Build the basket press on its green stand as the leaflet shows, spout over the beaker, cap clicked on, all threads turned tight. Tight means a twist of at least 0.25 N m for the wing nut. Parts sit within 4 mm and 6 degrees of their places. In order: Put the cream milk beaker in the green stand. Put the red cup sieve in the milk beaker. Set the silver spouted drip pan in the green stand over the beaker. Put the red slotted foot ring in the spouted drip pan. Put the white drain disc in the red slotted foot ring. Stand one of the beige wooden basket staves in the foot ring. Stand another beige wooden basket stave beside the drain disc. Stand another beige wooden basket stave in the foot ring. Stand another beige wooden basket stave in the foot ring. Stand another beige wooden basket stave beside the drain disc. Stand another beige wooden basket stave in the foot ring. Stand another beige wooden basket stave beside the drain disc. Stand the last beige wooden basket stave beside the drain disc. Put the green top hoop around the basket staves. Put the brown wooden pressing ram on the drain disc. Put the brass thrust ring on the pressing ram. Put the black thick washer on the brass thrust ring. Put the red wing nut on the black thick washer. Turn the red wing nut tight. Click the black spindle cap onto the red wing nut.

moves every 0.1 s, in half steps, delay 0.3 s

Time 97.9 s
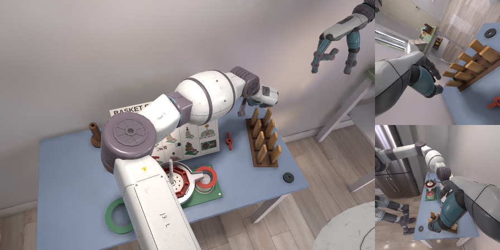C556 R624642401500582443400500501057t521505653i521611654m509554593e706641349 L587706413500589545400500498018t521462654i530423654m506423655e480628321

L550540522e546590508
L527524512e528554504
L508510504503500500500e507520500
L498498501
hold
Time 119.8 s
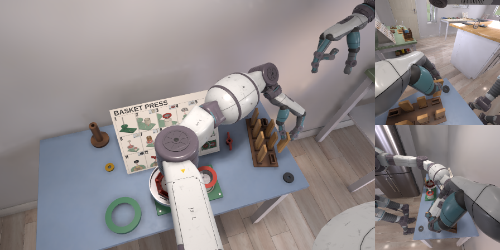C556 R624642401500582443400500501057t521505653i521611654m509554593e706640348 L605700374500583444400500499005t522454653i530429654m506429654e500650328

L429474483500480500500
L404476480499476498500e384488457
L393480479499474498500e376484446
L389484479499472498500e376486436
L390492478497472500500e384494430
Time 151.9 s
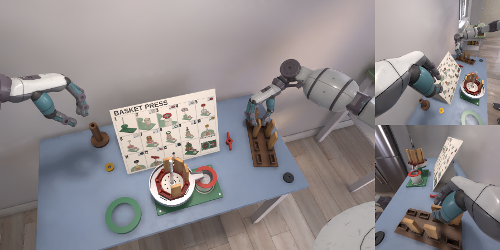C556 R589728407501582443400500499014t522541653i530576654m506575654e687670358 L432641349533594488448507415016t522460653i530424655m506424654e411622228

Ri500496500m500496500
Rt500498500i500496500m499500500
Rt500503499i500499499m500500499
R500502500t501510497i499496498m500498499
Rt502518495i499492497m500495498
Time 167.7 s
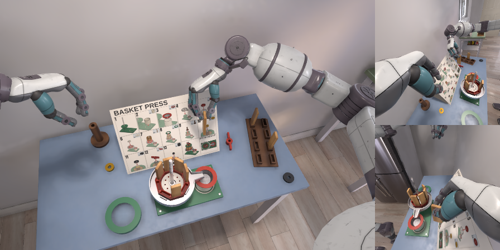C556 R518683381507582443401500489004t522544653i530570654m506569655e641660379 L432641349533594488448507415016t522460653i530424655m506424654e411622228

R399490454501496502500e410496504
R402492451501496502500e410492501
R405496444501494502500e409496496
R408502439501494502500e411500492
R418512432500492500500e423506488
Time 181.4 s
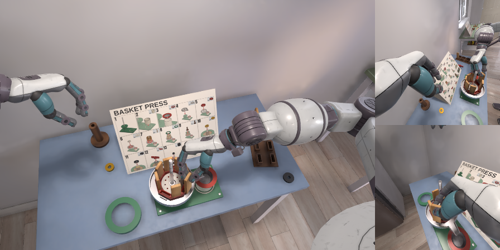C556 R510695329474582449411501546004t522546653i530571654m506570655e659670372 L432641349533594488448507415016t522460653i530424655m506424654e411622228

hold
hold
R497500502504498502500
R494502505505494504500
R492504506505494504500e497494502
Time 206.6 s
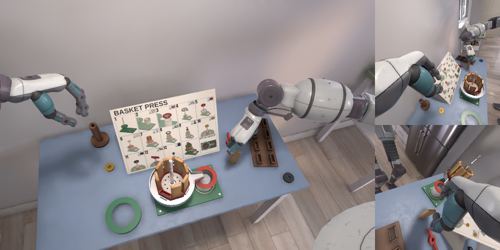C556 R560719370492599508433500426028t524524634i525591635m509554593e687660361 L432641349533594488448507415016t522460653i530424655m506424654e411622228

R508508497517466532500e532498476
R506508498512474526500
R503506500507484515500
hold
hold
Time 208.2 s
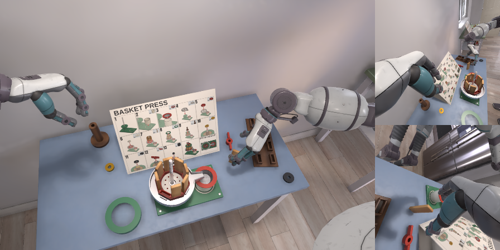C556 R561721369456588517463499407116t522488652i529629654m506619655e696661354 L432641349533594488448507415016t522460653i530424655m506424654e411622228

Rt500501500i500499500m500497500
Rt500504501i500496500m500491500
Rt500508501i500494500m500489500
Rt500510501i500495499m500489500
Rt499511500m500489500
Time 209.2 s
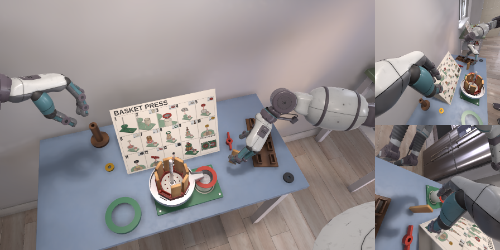C556 R561721369456588517463499407086t521504653i529612655m506608655e696661354 L432641349533594488448507415016t522460653i530424655m506424654e411622228

Rt500510500i500489500m500489500
Rt500509500i501489500m499489500
Rt500509500i501489500m499489500
Rt500509500i500489500m500489500
Rt500510500i500489500m500495500
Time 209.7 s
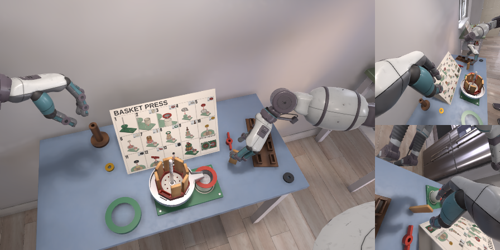C556 R561721369456588517463499407052t521520653i530596655m506590655e696661354 L432641349533594488448507415016t522460653i530424655m506424654e411622228

Rt500510500i500489500m500495500
Rt500510500i500494500m500496500
Rt500504500i500495500
Rt500504500
Rt500502499i500497499m500499499
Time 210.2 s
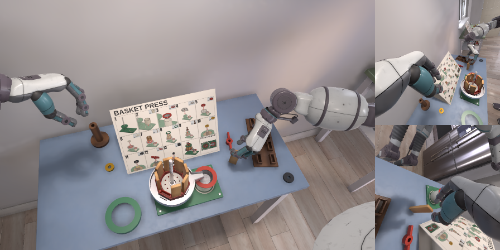C556 R561721369456588517463499407024t521535653i530579655m506579655e696661354 L432641349533594488448507415016t522460653i530424655m506424654e411622228

R500502500t500502500i500500499
R500516500500502500500
R500530500m500501500
R502536499498502501500i500500501m500501501
R500534500
R500530500
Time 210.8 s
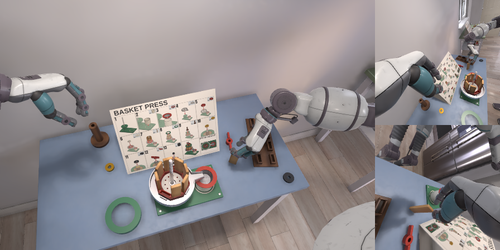C556 R561723369457588517462499407018t522538653i530577654m506577654e696662354 L432641349533594488448507415016t522460653i530424655m506424654e411622228

R500524500
R500514500
hold
hold
hold
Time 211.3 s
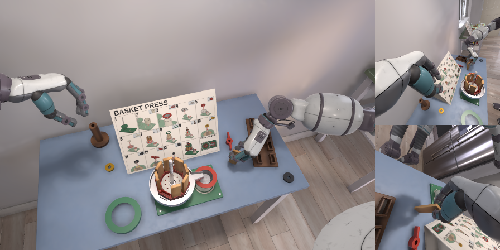C556 R561730369456588517462499408019t522538653i530577655m506578655e695664353 L432641349533594488448507415016t522460653i530424655m506424654e411622228

Rt500504500i500495500m500496500
Rt500506500i500494500m500494500
Ri500493500
Rt500505500i500493500m500494500
Rt500501500i500498500m500494500
Rt500502499i500497499m500499499
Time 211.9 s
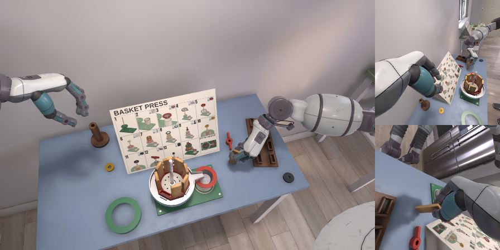C556 R561731369456588517462499408009t522543654i530572655m506573655e696664353 L432641349533594488448507415016t522460653i530424655m506424654e411622228

Rt501509497i500493497m500499498
Rt501516495i499489496m500498498
Rt502520493i499487495m501494497
Rt502519494
hold
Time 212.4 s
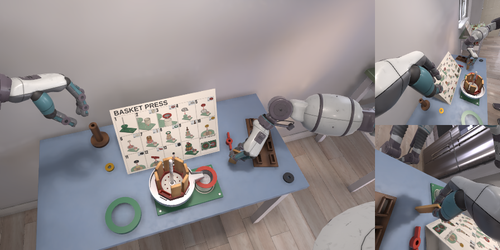C556 R561731369456588517462499408006t521544653i530569655m506571654e696664353 L432641349533594488448507415016t522460653i530424655m506424654e411622228

hold
R500490500
R500474500
R500458500
R499448496e505476504
R494436489
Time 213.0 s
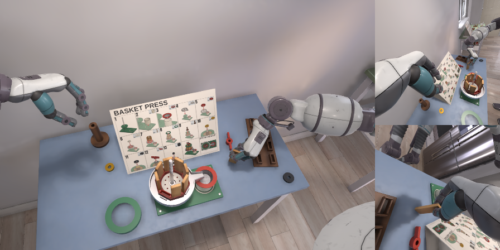C556 R561729369456588517462499408005t521545653i530569655m506571654e696664353 L432641349533594488448507415016t522460653i530424655m506424654e411622228

R487422483500502500500
R477412473
R468406464
R459408456e472482526
R451412452500502500500e466482531
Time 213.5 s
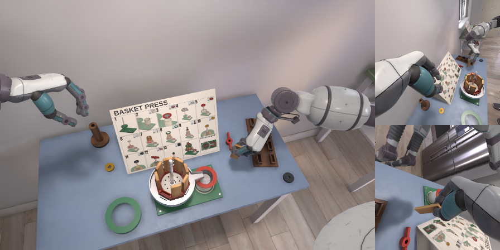C556 R559713367456588518461499408005t521545653i530569655m506571654e696658355 L432641349533594488448507415016t522460653i530424655m506424654e411622228

R446418448e454486535
R440424445e445490540
R435430441498500501500e434490543
R433436438498502501500e427490543
R430440438e420488544
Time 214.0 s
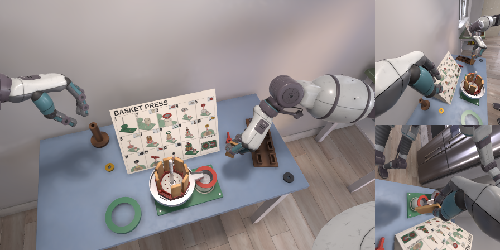C556 R547689355457588519460500408005t521545653i530569655m506571654e685654363 L432641349533594488448507415016t522460653i530424655m506424654e411622228

R427448437498502501500e410488544
R423452435e402486542
R419458434500502503500e396482539
R416464433e391482535
R415472434500502500500e386482532
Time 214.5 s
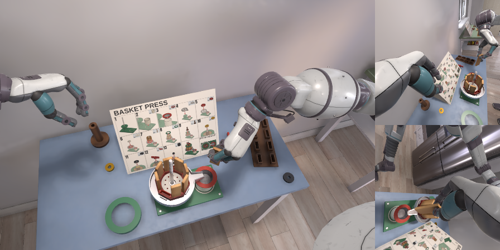C556 R529674338458589519458499409005t521545653i530569655m506571654e663651375 L432641349533594488448507415016t522460653i530424655m506424654e411622228

R413484436500502500500e383484524
R409494436500502503500e384490516
R412512444500502503500e393500509
R423528458
R438546475500502503500
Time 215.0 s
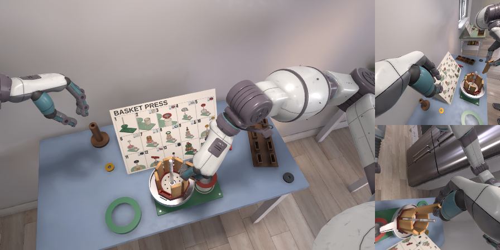C556 R506667321459589520456500410005t521545653i530569655m506571654e631646382 L432641349533594488448507415016t522460653i530424655m506424654e411622228

R453562491500502503500
R469576509
R485590527e512550493
R497590535
R507578535500502500500
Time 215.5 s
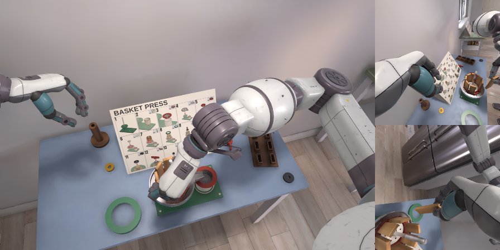C556 R489677313458589521455500411005t521545653i530569655m506571654e615653381 L432641349533594488448507415016t522460653i530424655m506424654e411622228

R508550524
R506522511t503518494m500494498
R501504502
hold
hold
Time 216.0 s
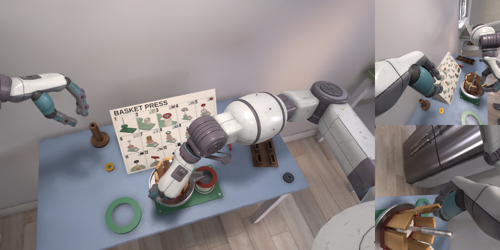C556 R489696320458589521454499411005t521545653i530569655m506571654e621662380 L432641349533594488448507415016t522460653i530424655m506424654e411622228

R503502508498500501500
R505502514497502502500
R505502514495502504500
R503504510
R503508508496500501500
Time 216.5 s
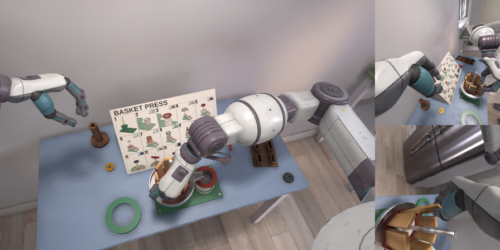C556 R489696321458588520454499411005t521545653i530569655m506570655e623662380 L432641349533594488448507415016t522460653i530424655m506424654e411622228

R501508504
R500512503
R500514500
R500516500
R500518500
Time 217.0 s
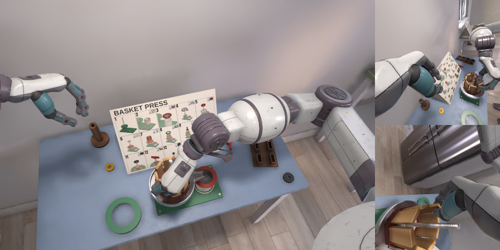C556 R490697323457588518453495412005t521545653i530569655m506570655e625665379 L432641349533594488448507415016t522460653i530424655m506424654e411622228

R500524500
R501526502
R501516502
R500506500
hold
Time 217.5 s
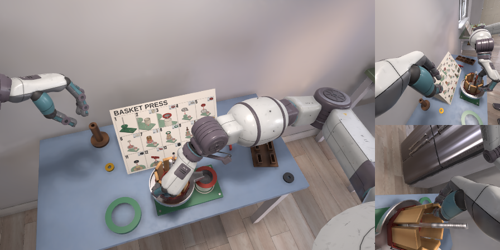C556 R490703323457589518453495412005t521545653i530569655m506570655e626668378 L432641349533594488448507415016t522460653i530424655m506424654e411622228

hold
Rt503514496i500490497m500496498 L502528493t500502500i500499500m500498500
Rt501505499i500497499m500499499 L503556485t500505500i500495500m500495500
Rt500499500i499500500m500501500 L505586476500502500500t500508500i500492500m500492500e493532465
Ri500501500 L507598470501506502500t500509500i500491500m500492500e494532456
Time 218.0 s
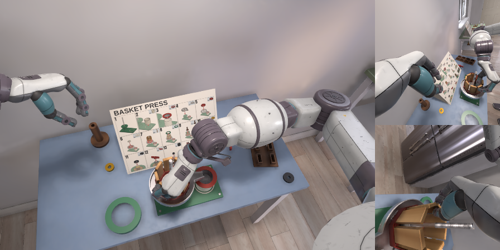C556 R490704323457588518453495412005t521545653i530569655m506570655e626668378 L432642349533594488448507415016t522460653i530424655m506424654e411623227

Rt500499500m500501500 L510608464501508502500e496534458
Ri500501500m500501500 L512608463503510500500
Rt500498500i500503500m500503500 L514608462504514502500
Rt500495500i500508500m500505500 L515610461502518503500
Ri500506499m500504500 L515606461505520504500e499530476
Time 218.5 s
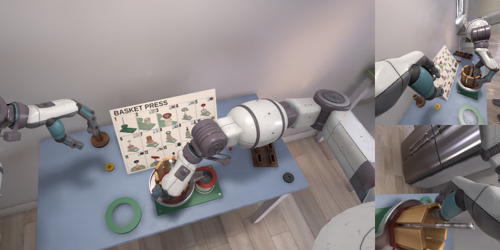C556 R490704323457588518453495412009t521542654i530571655m506572655e626668378 L435666341531594487444507417036t521470653i530414654m506414654e410632217

R500496500t500498500e499494506 L515606461505524504500e500526480
R500476500t500501500i500500499 L513604457506528505500e501530484
R498450501 L511602459509532506500e502528489
R500442500 L508606458509536506500
R504446499 L506608458511540504500
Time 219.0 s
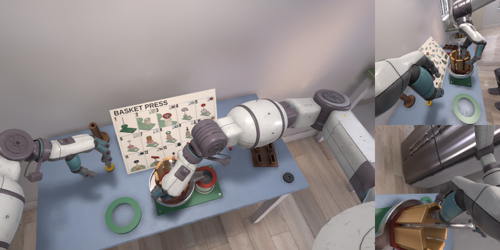C556 R490704323457588518453495412019t521538654i530577654m506577655e626666379 L439694331526596486430509429037t521471653i530413655m506414654e409641211

R518458504 L501610459514548505500
R537470509 L495608461515554503500e505534519
R563476520499498498500 L489602466517556502500e505532529
R581478531498496497500 L484592472517558502500e505532534
R591486544498496497500 L481578479514552502500e505530534
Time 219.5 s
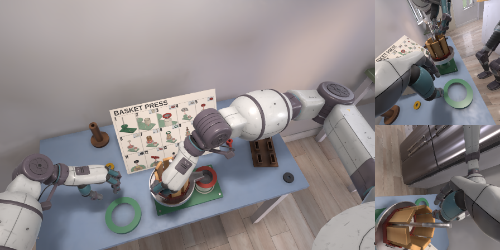C556 R492691323457588518453495412017t521539654i530577654m506577655e629660380 L440723320517598490408512462037t521471653i530413655m506414654e410650211

R591490554499496496500 L480554487510540500500
R592498561498498494500 L486528495506522501500
R589504563498498494500e598490473 L494508499501508502500
R587506567498496494500e591490471
R585506571e584488468 L500498500
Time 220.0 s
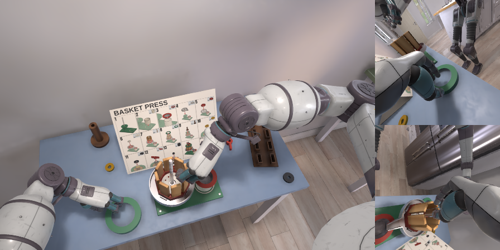C556 R514686334458589516456495410017t521539654i530577654m506577655e654657377 L435743314514599496401515506037t521471653i530413655m506414654e412657218

R581510576499498496500e580490466
R579510578499498496500e573490467
R578508579499498496500e564488469
R578510579e557490469
R576508580499500496500e551490471
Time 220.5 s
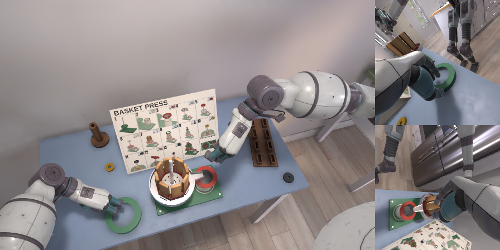C556 R536688352460591514458495409017t521539654i530577654m506577655e677654368 L435743314513599496401514507037t521471653i530413655m506414654e412657219

R575508581e545490473
R573506583e539486475
R569504581
R558504569500500497500
R544506554
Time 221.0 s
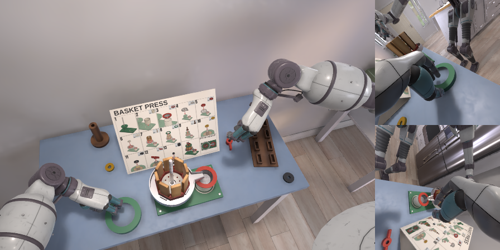C556 R556689373462592512458495409017t521539654i530577654m506577655e691652360 L435743314513599496401514507037t521471653i530413655m506414654e412657219

R524504532
hold
hold
hold
R500500500500500500500 L500518500
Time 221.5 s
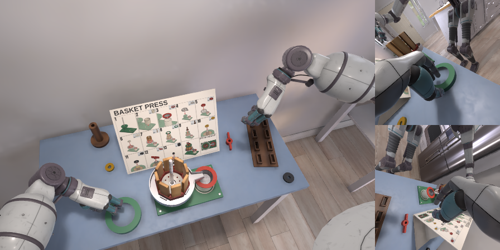C556 R568690386462592512459495409017t521539654i530577654m506577655e694651358 L435743314513599496401514507037t521471653i530413655m506414654e412657219

L500536500
L500542500
L500532500
L499518498
hold
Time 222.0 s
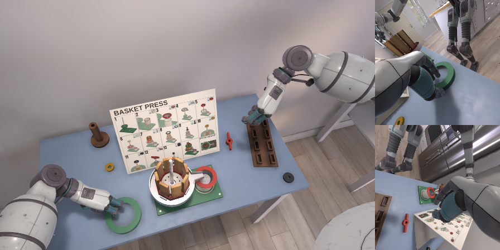C556 R568690386463592512459495409017t521539654i530577654m506577655e694651358 L435748314514599496401514507037t521471653i530413655m506414654e412660220

hold
Lt500501500
R498500501 Lt500498500i500501500m500501500
Lt500495500i500505500m500505500
hold
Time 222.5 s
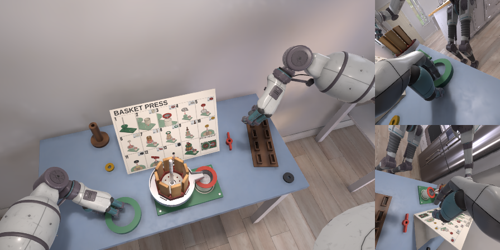C556 R568690386463592512459495409017t521539654i530577654m506577655e694651358 L435751314513599496401513507036t521470653i530413655m506414654e412661220

Li500505500m500505500
Lt500496500i500505500m500499500
Lt500496500i500505500
Lt500496500i500505500
Lt500501500i500505500
Lt500499500i500501500
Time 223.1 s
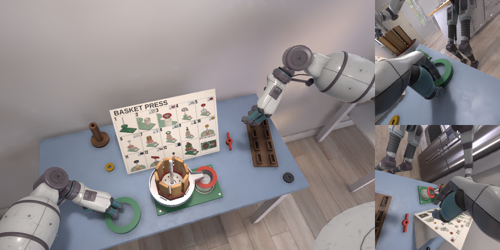C556 R567690386463592512459495409017t521539654i530577654m506577655e694651358 L435751314513599496401513507026t521465653i530421655m506417655e412661220

Lt501491498i499505498m500503499
Lt501481495i499510496m500506498
Lt502475492i499514495m500508497
Lt502478493
Lt503478493i500515495m500507498
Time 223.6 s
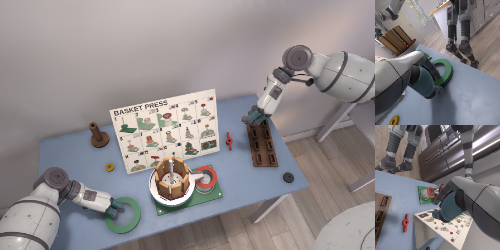C556 R567690386463592512459495409017t521539654i530577654m506577655e694651358 L435751314513599496401513507021t521462653i530424654m506418654e412661220

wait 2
L501498502
L503486500
L504470502
L508446504502498499500e494476489
L515424506500496497500e493468485
L520404507499494498500e493464480
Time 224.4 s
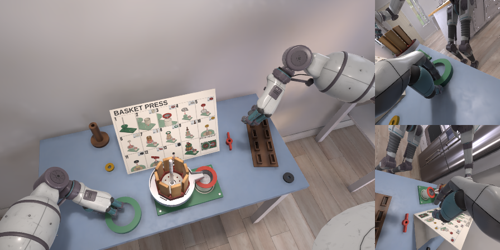C556 R567690386463592512459495409017t521539654i530577654m506577655e694651358 L435749314513599496401514507020t521461653i530424654m506419654e412660220

L523392507499494498500e494466482
L523388507500492500500e494462479
L525388506500490497500e494460479
L528388507500490497500
L528388507500490497500
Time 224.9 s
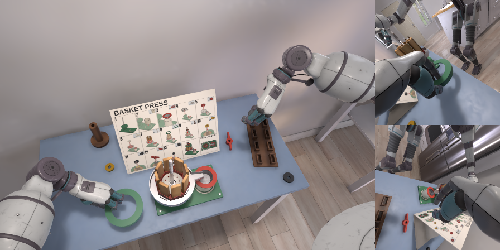C556 R567690386463592512459495409017t521539654i530577654m506577655e694651358 L439727316513599497401513503020t522461653i530424654m506419654e410650215

L530388507499488498500
L532390506499488498500e498468491
L536392508500486497500e498464491
L543394510500484497500e499468496
L553400513500484497500e500474503
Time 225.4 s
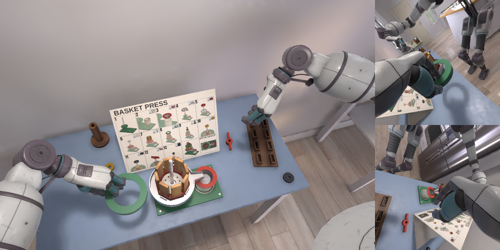C556 R567690386463592512459495409017t521539654i530577654m506577655e694651358 L447697317513599498401513492020t522461653i530424654m506419654e410642210

L559408518500484497500e500474510
L567430522500484497500e500478513
L573454527500486497500e500486523
L578484533500490497500e500496533
L580504539502492499500e502496546
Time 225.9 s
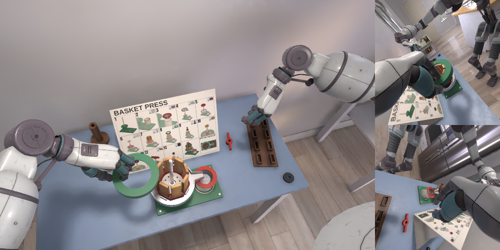C556 R567690386463592512459495409017t521539654i530577654m506577655e694651358 L460671321514599500403513479020t522461653i530424654m506419654e409634211

L572520538502494499500
L557528529
L531540517
L510548507
L498564501t501479493e500522497
